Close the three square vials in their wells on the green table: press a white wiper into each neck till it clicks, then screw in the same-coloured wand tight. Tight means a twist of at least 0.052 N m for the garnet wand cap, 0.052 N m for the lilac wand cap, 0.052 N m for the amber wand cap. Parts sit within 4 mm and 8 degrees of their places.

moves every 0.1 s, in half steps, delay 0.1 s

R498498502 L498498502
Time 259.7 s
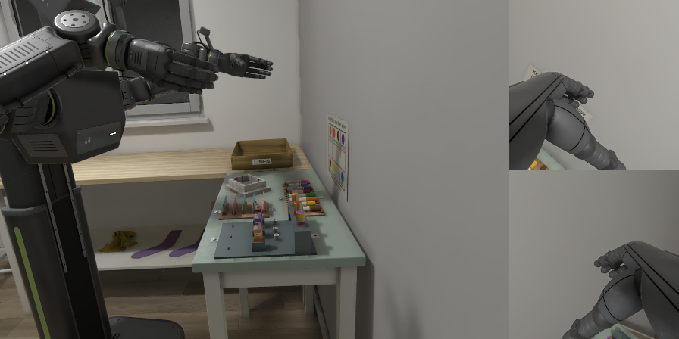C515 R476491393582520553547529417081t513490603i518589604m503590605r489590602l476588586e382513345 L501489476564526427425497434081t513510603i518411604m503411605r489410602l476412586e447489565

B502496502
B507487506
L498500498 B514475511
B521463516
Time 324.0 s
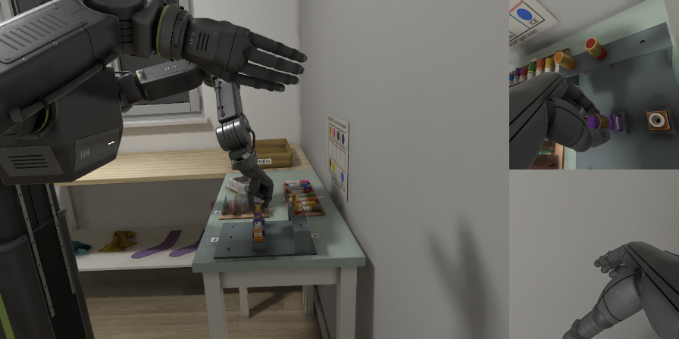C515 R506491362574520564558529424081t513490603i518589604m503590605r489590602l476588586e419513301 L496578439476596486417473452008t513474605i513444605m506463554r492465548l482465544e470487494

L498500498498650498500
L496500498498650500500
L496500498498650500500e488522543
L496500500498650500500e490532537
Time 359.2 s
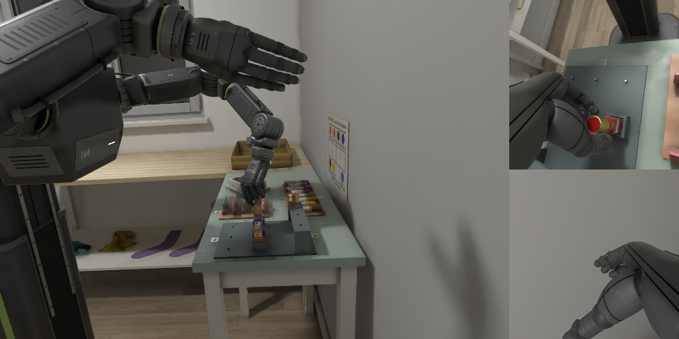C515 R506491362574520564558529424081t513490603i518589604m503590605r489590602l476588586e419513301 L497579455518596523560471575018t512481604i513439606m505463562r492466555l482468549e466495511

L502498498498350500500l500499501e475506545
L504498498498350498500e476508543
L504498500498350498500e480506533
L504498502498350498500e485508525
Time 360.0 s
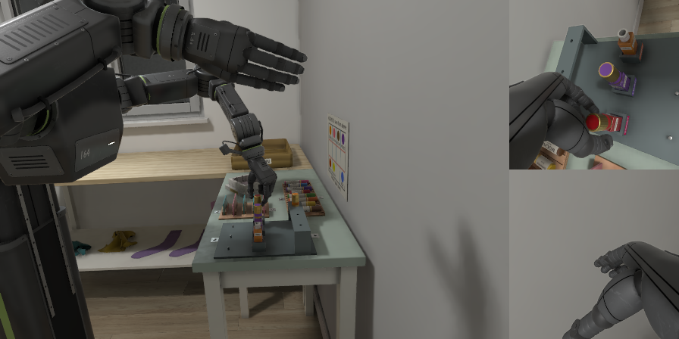C515 R506491362574520564558529424081t513490603i518589604m503590605r489590602l476588586e420513301 L497579455476595518422470555018t512481604i513440606m505463562r492466555l482467550e460496522

L502498506498348496500
L500498506500350496500e524500461
L498498506500350498500e527492453
L498498506500350498500e532476436
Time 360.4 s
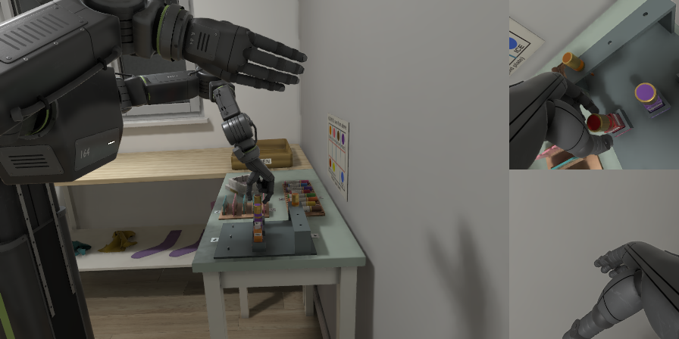C515 R506491362574520564558529424081t513490603i518589604m503590605r489590602l476588586e419513301 L497579455471596497405471490018t512481604i513440606m505463562r492466555l482467550e462497519

L496498506500348498500e530460428
L494498506502350500500e529450417
L492500506502350500500e525452417
L492498506502352500500e518454423
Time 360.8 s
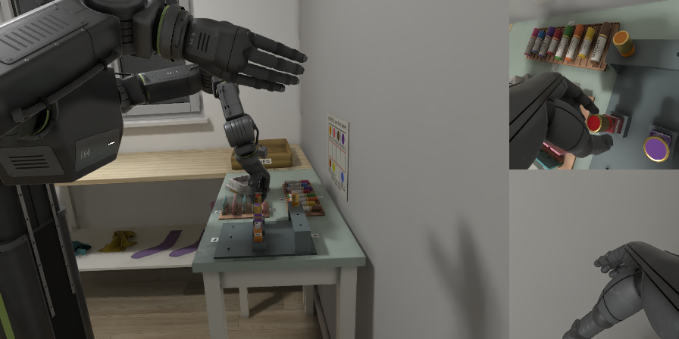C515 R506491362574520564558529424081t513490603i518589604m503590605r489590602l476588586e420513301 L497579455485596475450471419018t512481604i513440606m505463562r492466555l482467550e466492509

L492498504502366500500e514460429
L490498501502388502500e506428398
L494498502502426500500e499430406
L500496502
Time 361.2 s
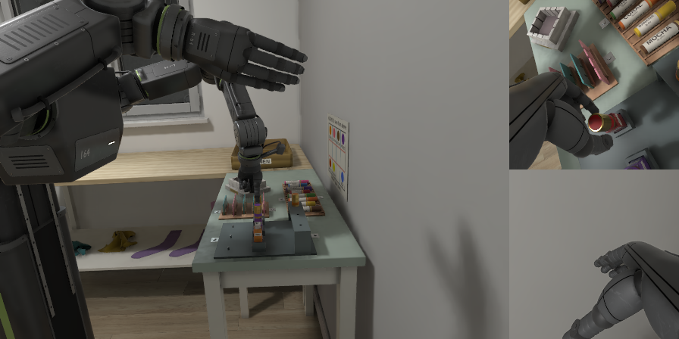C515 R506491362574520564558529424081t513490603i518589604m503590605r489590602l476588586e420513301 L496579455503596471515471405018t512481604i513440606m505463562r492466555l482467550e469485497

hold
L500498504500494500500
hold
hold
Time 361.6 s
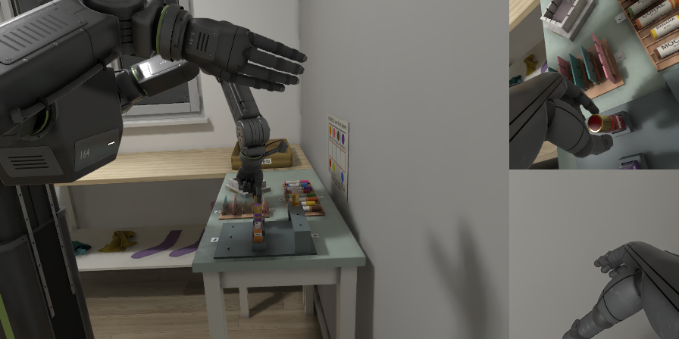C515 R506491362574520564558529424081t513490603i518589604m503590605r489590602l476588586e420513301 L497579455508596473526472408018t512481604i513440606m505463562r492466555l482467550e468478488

hold
hold
hold
hold
hold
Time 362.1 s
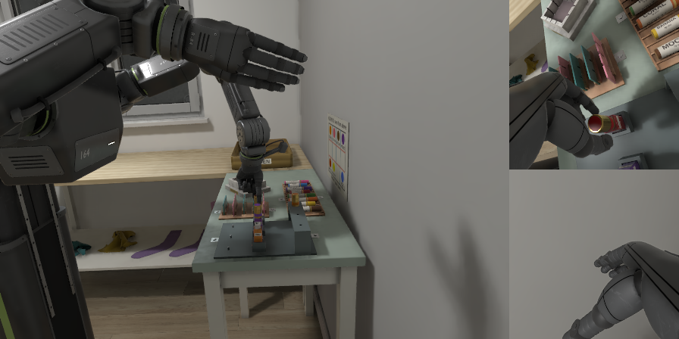C515 R506491362574520564558529424081t513490603i518589604m503590605r489590602l476588586e420513301 L497579455507596473526472408018t512481604i513440606m505463562r492466555l482467550e468478488

L500498500500502500500t500495500i500506500
hold
L500498500500504500500t500495500i500506500e504512508
L500500502500504500500t500496500i500506500e503514514
L500500502500504500500t500496500i500502500
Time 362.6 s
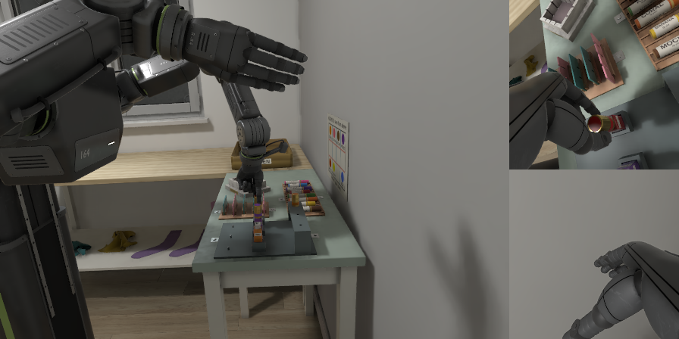C515 R506491362574520564558529424081t513490603i518589604m503590605r489590602l476588586e420513301 L497578455507596473525472407011t513477605i513445606m505463562r492466555l482467550e468478488

L498500504500510500500t501496499i501507498
L500500502500534500500t501490497i502512496m500500498r500500498l500500498e499508516
L500500502498564500500t501486495i502516494m500500497l501500498e498512528
L502500500498602500500t501485495r500500497e497522546
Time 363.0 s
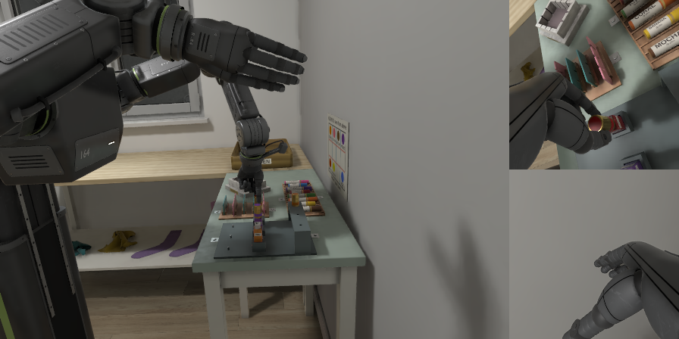C515 R506491362574520564558529424081t513490603i518589604m503590605r489590602l476588586e419513301 L497579455504596472515472405008t513476604i513447605m505463561r492466555l482467549e469480490

L504500500498630500500t501485495i503515495m500500497l501499498e495530562
L504498498498648500500r500500498e490538578
L504498496498656500500m500500497r500500498l500500498e483550593
L504500494498658498500e476562601
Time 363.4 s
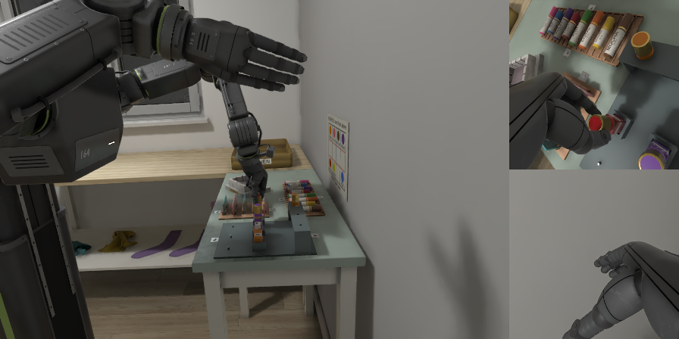C515 R506491362574520564558529424081t513490603i518589604m503590605r489590602l476588586e419513301 L497579455484596476452471417008t513475604i514447605m505463558r492466552l483466547e468483499

L502500494498660498500m500500497r500500498l500500498e470564599
L500500496498660498500
L498500496498660500500m500500498r500500498l500499498e468542572
L496500496498660500500
